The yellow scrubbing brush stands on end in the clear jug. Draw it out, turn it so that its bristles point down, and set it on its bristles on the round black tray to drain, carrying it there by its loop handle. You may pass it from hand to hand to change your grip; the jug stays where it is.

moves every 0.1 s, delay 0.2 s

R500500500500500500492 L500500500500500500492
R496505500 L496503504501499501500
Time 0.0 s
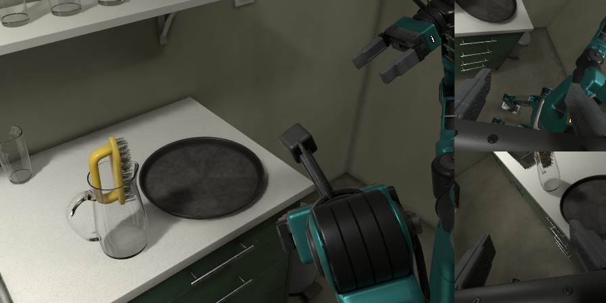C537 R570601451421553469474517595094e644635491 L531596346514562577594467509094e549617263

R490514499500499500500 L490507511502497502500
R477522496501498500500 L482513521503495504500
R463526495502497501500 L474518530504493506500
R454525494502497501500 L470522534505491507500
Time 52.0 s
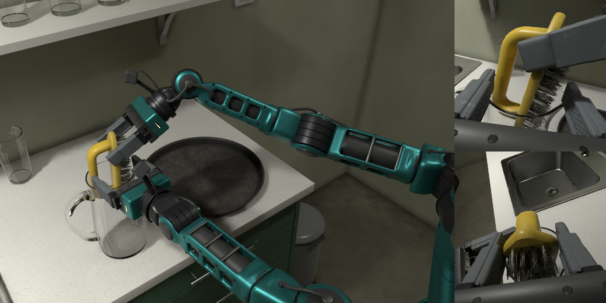C537 R437636430424550457453505588062e546638449 L441646428431505572572499569085e533644339

hold
hold
hold
hold
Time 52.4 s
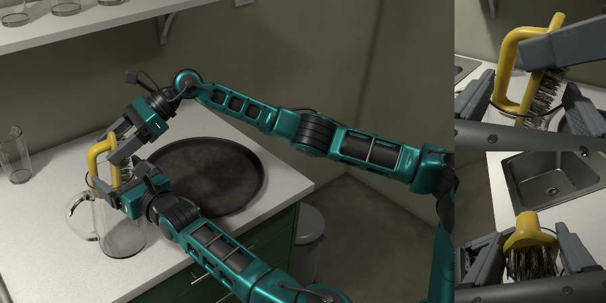C537 R437636430424550457453505588062e546638449 L441646428431505572572499569085e533644339

hold
hold
R500493500
hold
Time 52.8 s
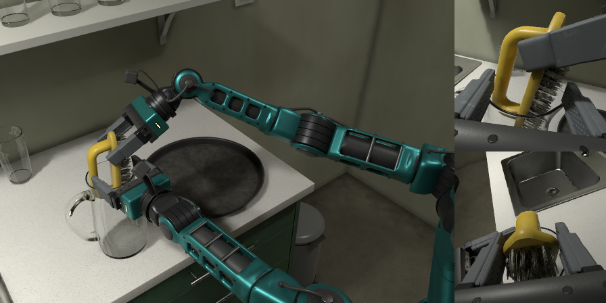C537 R437636430424550457453505588062e546638449 L441646428431505572572499569085e533644339

hold
hold
hold
hold
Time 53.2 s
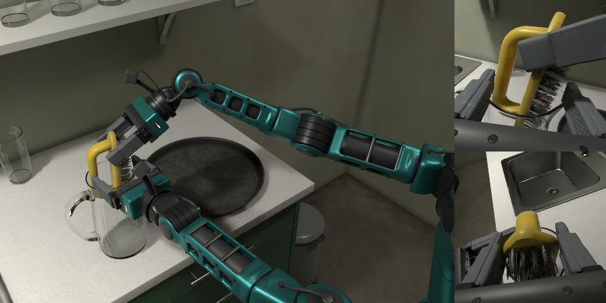C537 R437636430424550457453505588062e546638449 L441646428431505572572499569085e533644339

hold
hold
R500493500
hold
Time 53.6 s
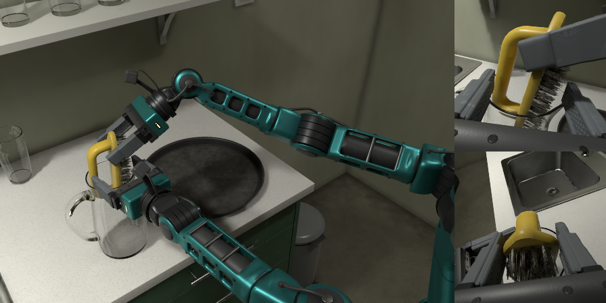C537 R437636430424550457453505588062e546638449 L441646428431505572572499569085e533644339

hold
hold
hold
hold
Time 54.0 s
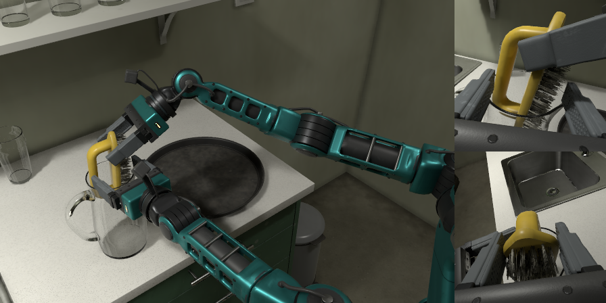C537 R437636430424550457453505588062e546638449 L441646428431505572572499569085e533644339

hold
R500493500
hold
hold
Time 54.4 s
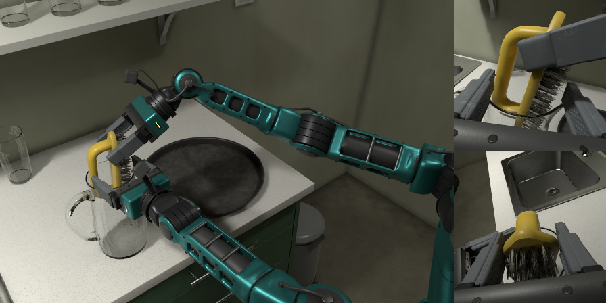C537 R437636430424550457453505588062e546638449 L441646428431505572572499569085e533644339

hold
hold
hold
hold
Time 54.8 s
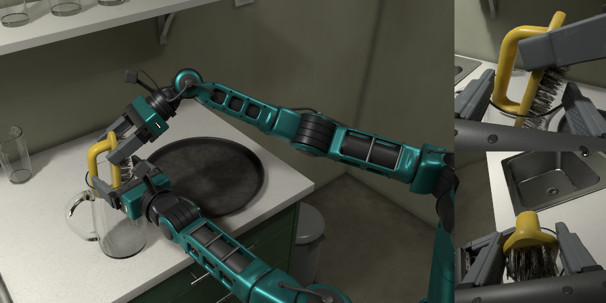C537 R437636430424550457453505588062e546638449 L441646428431505572572499569085e533644339

hold
hold
hold
hold
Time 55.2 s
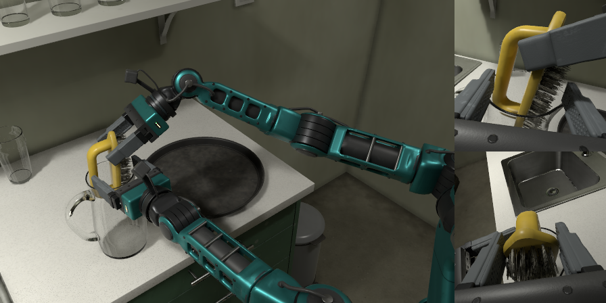C537 R437636430424550457453505588062e546638449 L441646428431505572572499569085e533644339

hold
hold
hold
R500493500
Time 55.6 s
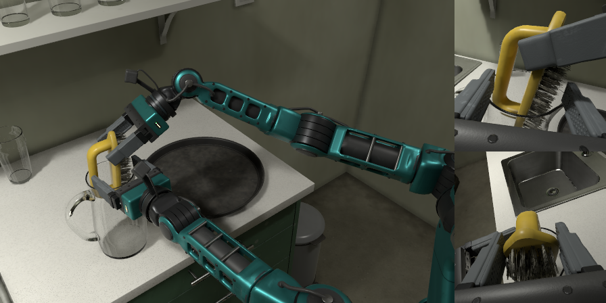C537 R437636430424550457453505588062e546638449 L441646428431505572572499569085e533644339

hold
hold
hold
hold
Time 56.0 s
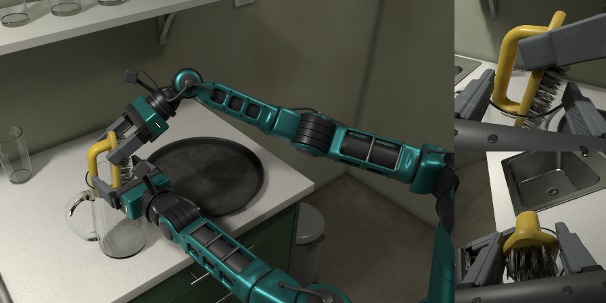C537 R437636430424550457453505588062e546638449 L441646428431505572572499569085e533644339

hold
hold
hold
hold
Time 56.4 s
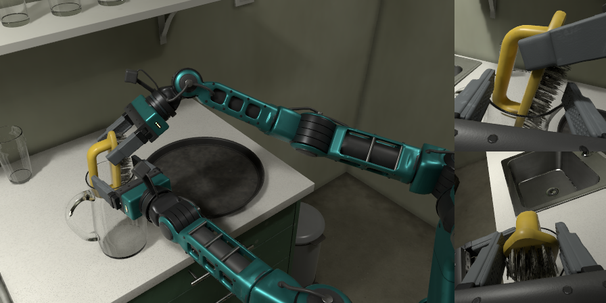C537 R437636430424550457453505588062e546638449 L441646428431505572572499569085e533644339

hold
R500493500
hold
hold
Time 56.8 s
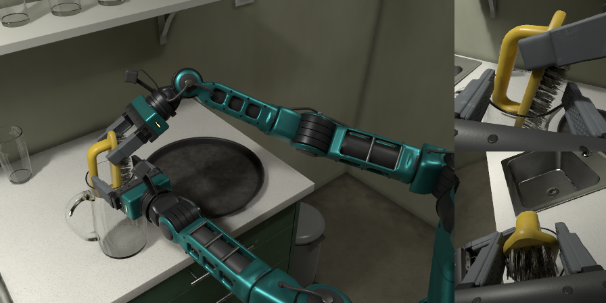C537 R437636430424550457453505588062e546638449 L441646428431505572572499569085e533644339

hold
hold
hold
hold
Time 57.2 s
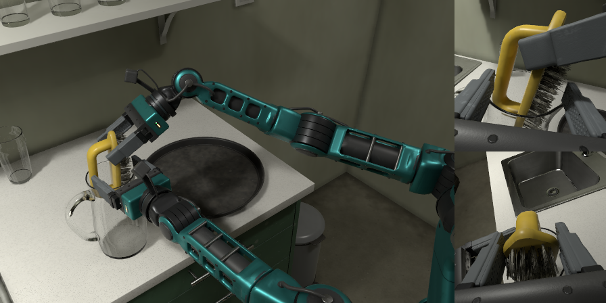C537 R437636430424550457453505588062e546638449 L441646428431505572572499569085e533644339

hold
hold
R500493500
hold
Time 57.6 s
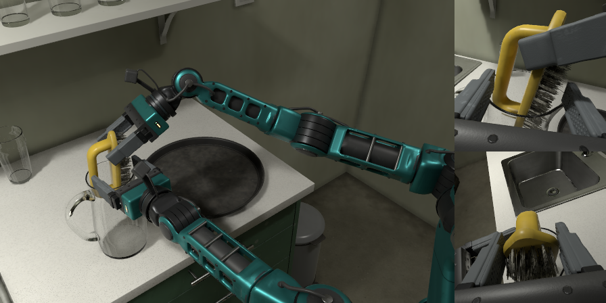C537 R437636430424550457453505588062e546638449 L441646428431505572572499569085e533644339

hold
hold
hold
hold
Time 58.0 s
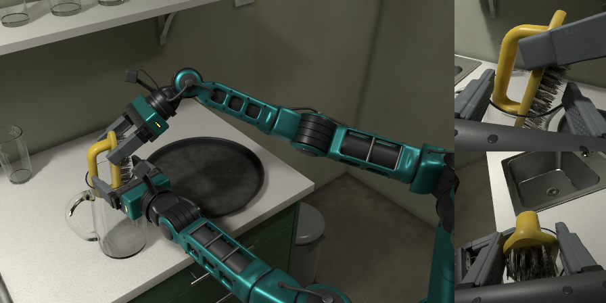C537 R437636430424550457453505588062e546638449 L441646428431505572572499569085e533644339

hold
hold
R500493500
hold
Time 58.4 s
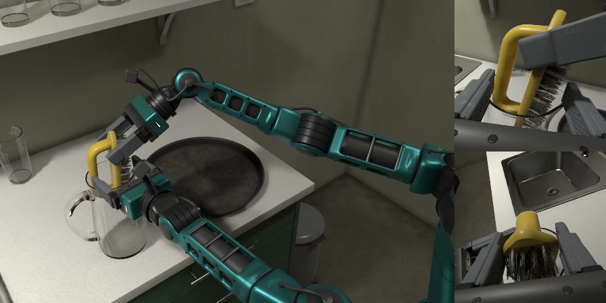C537 R437636430424550457453505588062e546638449 L441646428431505572572499569085e533644339

hold
hold
hold
hold
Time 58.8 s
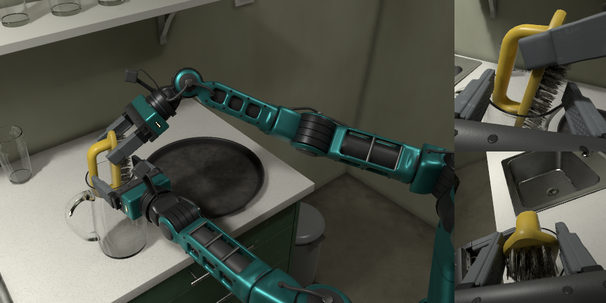C537 R437636430424550457453505588062e546638448 L441646428431505572572499569085e533644339

hold
R500493500
hold
hold
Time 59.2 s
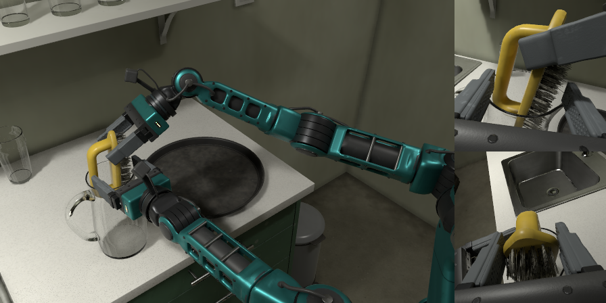C537 R437636430424550457453505588062e546638448 L441646428431505572572499569085e533644339

hold
hold
hold
hold
